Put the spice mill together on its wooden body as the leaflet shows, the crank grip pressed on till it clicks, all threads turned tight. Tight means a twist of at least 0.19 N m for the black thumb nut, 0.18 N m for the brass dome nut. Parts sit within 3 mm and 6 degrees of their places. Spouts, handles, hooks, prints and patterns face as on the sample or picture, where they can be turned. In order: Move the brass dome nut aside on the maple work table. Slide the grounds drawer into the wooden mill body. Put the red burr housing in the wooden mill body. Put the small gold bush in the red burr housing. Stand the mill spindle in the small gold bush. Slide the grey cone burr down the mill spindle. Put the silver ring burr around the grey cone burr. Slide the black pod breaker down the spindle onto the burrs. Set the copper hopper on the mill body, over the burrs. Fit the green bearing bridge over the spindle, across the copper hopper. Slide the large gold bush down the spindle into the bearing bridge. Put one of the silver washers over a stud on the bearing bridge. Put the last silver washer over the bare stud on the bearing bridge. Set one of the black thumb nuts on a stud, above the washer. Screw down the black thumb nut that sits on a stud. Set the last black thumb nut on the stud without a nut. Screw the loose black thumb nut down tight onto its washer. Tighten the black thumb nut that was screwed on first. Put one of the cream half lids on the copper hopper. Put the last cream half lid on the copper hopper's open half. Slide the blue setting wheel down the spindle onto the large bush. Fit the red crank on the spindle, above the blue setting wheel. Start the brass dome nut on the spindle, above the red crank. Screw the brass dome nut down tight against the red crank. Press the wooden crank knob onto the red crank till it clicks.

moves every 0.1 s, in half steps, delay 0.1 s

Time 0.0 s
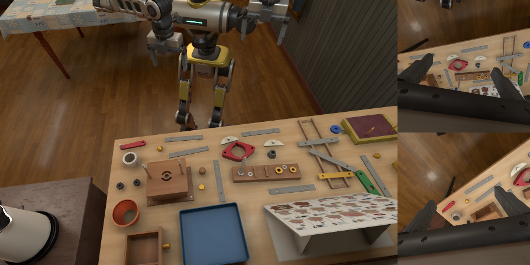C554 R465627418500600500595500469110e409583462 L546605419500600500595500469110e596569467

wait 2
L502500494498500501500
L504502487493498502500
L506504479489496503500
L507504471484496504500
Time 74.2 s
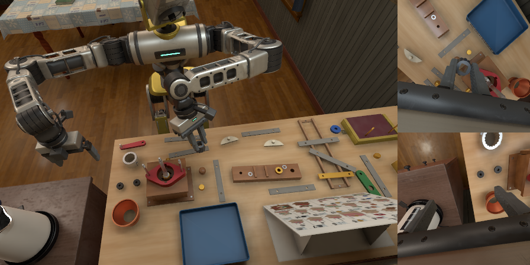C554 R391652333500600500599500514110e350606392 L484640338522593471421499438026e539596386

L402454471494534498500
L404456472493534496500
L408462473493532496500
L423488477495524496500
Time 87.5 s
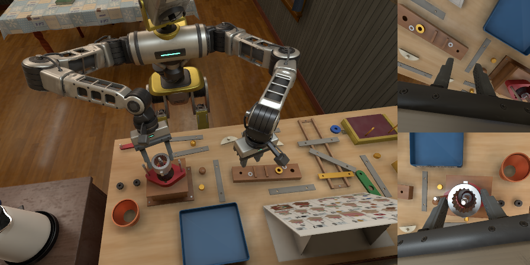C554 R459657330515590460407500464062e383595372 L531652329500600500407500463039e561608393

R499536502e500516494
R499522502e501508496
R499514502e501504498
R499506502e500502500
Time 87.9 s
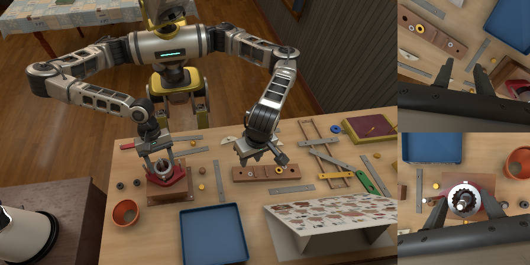C554 R459664330515591460407500464062e383597371 L531652329500600500407500463039e560608393

Re500502500
hold
hold
R499502502
R499506502501502498500
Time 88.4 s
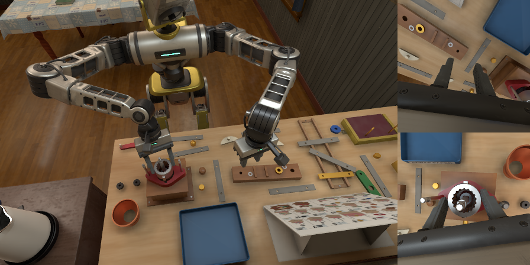C554 R459664330515591460407500464062e383598371 L531652329500600500407500463039e560608393

R499510502
R500512500
R500514500
R500514500
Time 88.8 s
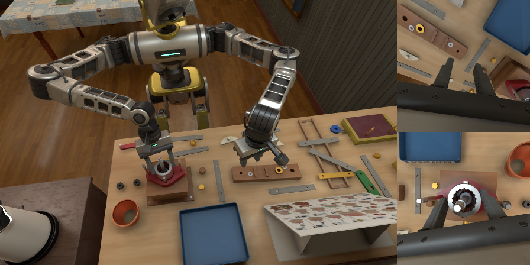C554 R459667331516591461407501464062e383599370 L531652329500600500407500463039e560608393

R500514500
R499512502
R499506502
hold
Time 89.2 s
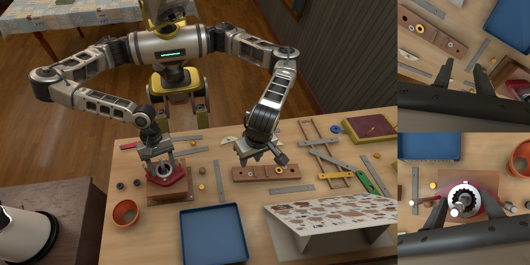C554 R459670331515591461407500464062e383601370 L531652329500600500407500463039e560608393

hold
R500508500
R500520500
R500524500
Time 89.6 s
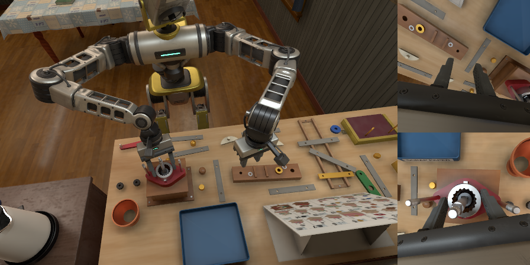C554 R459672331516591461407501464062e383602369 L531652329500600500407500463039e560608393

R500516500
R499506502
R499502502
hold
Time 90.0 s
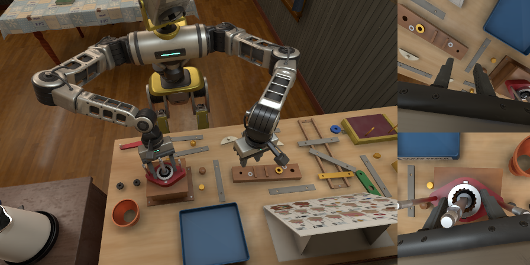C554 R459674331515590460407500464062e384603369 L531652329500600500407500463039e560608393

hold
R500504500502500501510
R500504500502500501507
R500502500500500500500
hold
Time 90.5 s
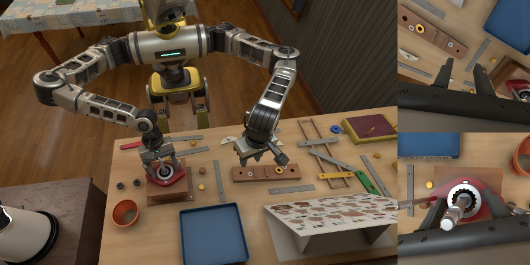C554 R459675330515591461407500464072e384603369 L531652329500600500407500463039e560608393

R500484500e499486504
R500456500e495472509
R498426499e492462514
R497402497
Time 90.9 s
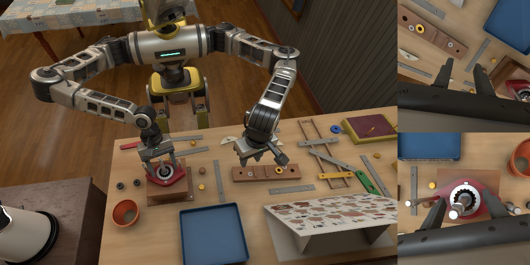C554 R459666331515591461407500464069e383598370 L531652329500600500407500463039e560608393

R491392487
R481396472500502500500
R465432448498506499500
R451486427496506501500
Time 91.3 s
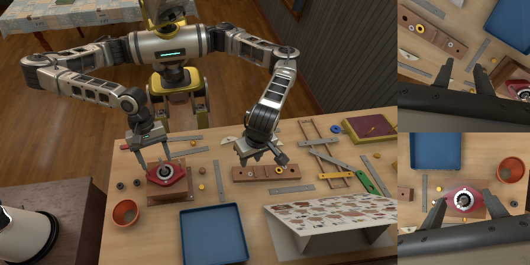C554 R455646325515590460406500466069e380592374 L531652329500600500407500463039e561608393

R440532420496506501500
R435556424496508499500
R426564441494508498500e467532505
R417566457494508500500
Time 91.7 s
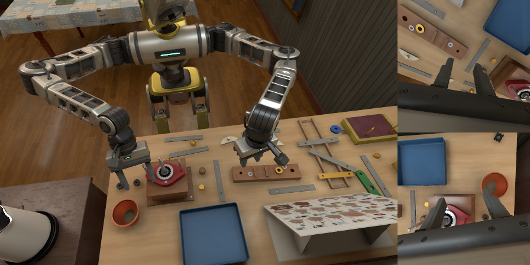C554 R441656309513589457404500471069e375599374 L531652329500600500407500463039e561608393

R412564472494506500500
R408564487496506499500
R409558498496506499500
R418552503496506499500
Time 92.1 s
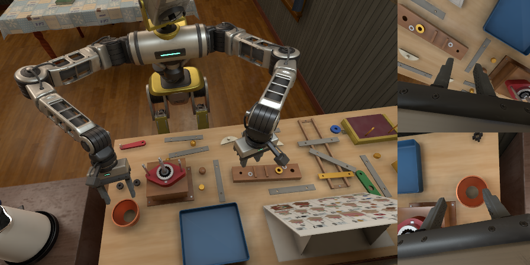C554 R420671306511587452403499476069e363606379 L531652329500600500407500463039e561608393

R437540502496504499500
R456528502498504499500
R475516501
R489506501
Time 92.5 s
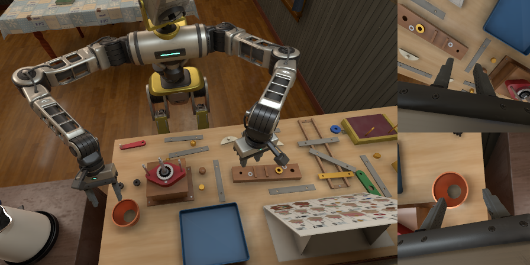C554 R411676306510587451402499478069e357610383 L531652329500600500407500463039e561608393

R498502499
hold
hold
B504500498
B517500494
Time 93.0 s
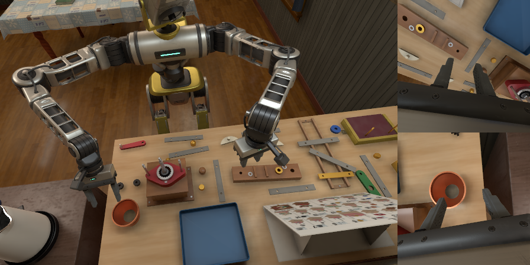C554 R411676306510587451402499478069e357610383 L531652328500600500407500463039e560608393

B533500489
R499504496500500500500 B544499485
B545499484
B536500487
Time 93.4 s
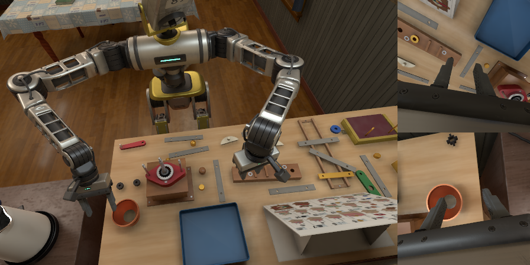C554 R408676294509587451402499481069e356610371 L528652312500600500406500466039e560608373

B520500493
R501496502 B504500503
B495500518
B490500535
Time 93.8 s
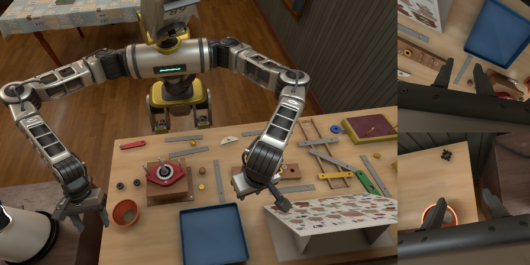C554 R407676287508587451402499482069e357610366 L527652304501600500406501467039e561608369

R504500499 L504500501 B488499550
R504500499 L504500501 B486499561
B485499567
R502500501 L502500501 B485499567
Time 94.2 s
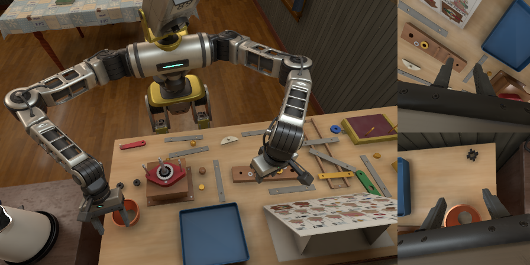C554 R430676285516587452405499467069e370610354 L546652321501600500412501453039e570608392

B486499563
B488499553
R498500499 L498500499 B491500539
B495500523
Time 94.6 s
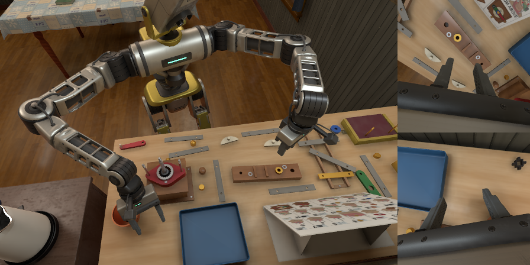C554 R456676288524587456413499451069e383610346 L564652343500600500421500438039e575608415

R496500499 L497500497
hold
L499500498500500500500
R500500500
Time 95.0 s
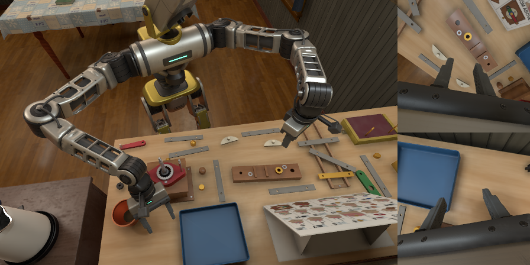C554 R459676288525587456414499449069e384610345 L566652346500600500423500437039e575608417

hold
hold
R480502482498502499484
R459504461498506499500
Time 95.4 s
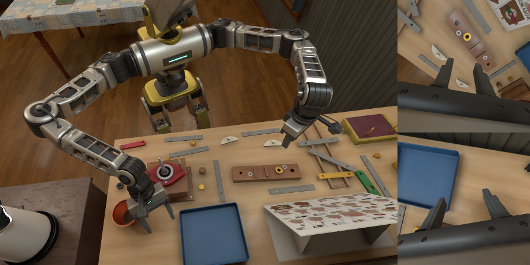C554 R459676288525586456414499449068e383611345 L566652346500600500423500437039e575608417

R440506441497508497500
R431506430495508496500
R423506423494510498500
R423506421495510496500
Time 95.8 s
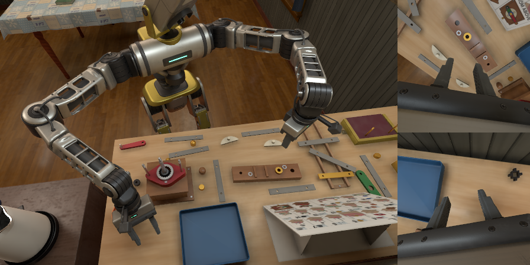C554 R446677275524585452411499454053e380614347 L566652346500600500423500436039e575608417

R423506421495510496500e498512501
R423508423495510496500e505510497
R427514429494510498500
R436526435494508498500
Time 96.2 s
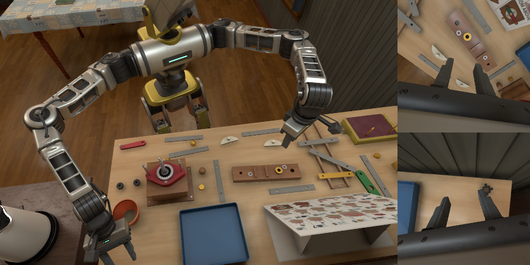C554 R429679258522582448408500461053e381617346 L566652346500600500423500436039e575608417

R460542459
R482552482498502499500
R497544497498502499500
R500528500
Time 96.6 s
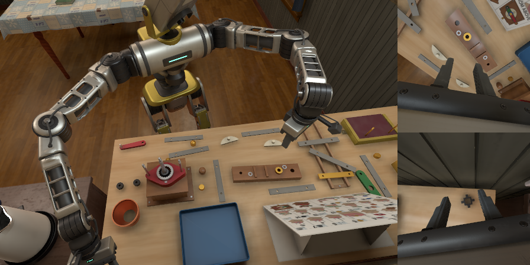C554 R422689251521581445407500464053e384623344 L566652346500600500423500436039e575608417

R502514501
hold
R500500500
hold
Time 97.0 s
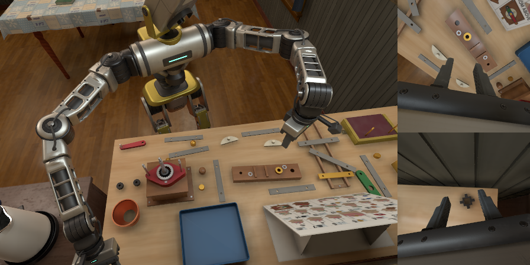C554 R422690251521581445407500464053e384623344 L566652346500600500423500436039e575608417

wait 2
R500522500
R500544500500502500500
R501552498
R501544498
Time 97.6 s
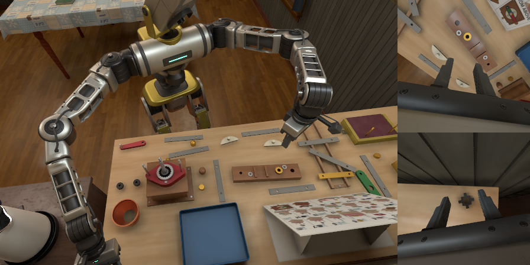C554 R422696251521581445406500465053e386627344 L566652346500600500423500436039e575608417

R498532499
R500522500
R502512501
R500504500
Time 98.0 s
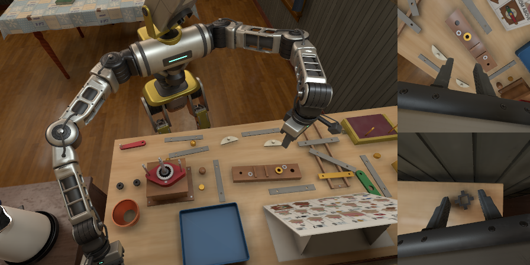C554 R422703251521581445406500465053e388630343 L566652346500600500423500436039e575608417

hold
R498500499500500500460
R500500500500500500460
R500500500500500500460
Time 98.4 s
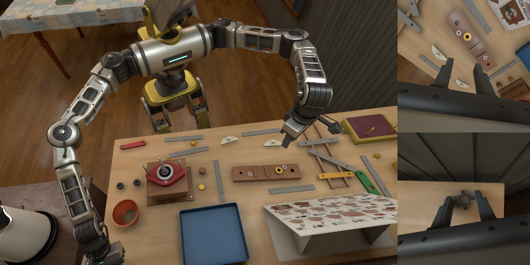C554 R422703250521581445406500465035e388630343 L566652346500600500423500436039e575608417

hold
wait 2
R500472500
R499442502
R503412509
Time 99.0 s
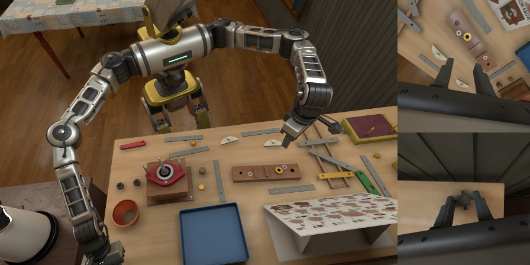C554 R422699250521581445406500465035e386627344 L566652346500600500423500436039e575608417

R509400519500502500500
R518400537500504500500e460440522
R525410555502506501500
R532422570502506501500
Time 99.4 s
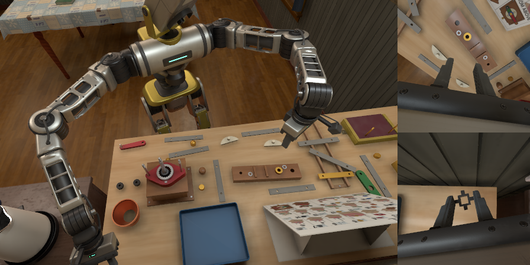C554 R425679256520581444406500467035e377615348 L566652346500600500423500436039e575608417

R535434579502506501500
R540442585500506500500
R543446588500508500500
R542448590502508499500
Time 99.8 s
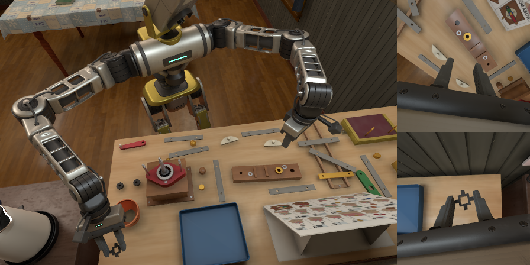C554 R433663276516581443404500472035e370611354 L566652346500600500423500436039e575608417

R542450590502508499500
R542450590502508501500e498478506
R542450590500508500500e506472502
R544450590500508500500
